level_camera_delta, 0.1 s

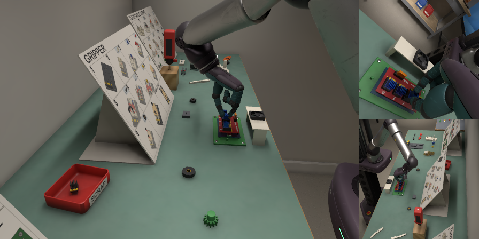R 138 345 704, -2 99 -16, 99 -1 -16, 2, tips 15 34 124, 16 57 125, 7 45 63, -10 42 56, -22 42 51. Base. Camera 1259, 0 46 89, 100 -1 0

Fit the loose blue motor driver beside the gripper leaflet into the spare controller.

R499501499500498498498t502514495i502487494m500500500r500500500l500500500 B500500500
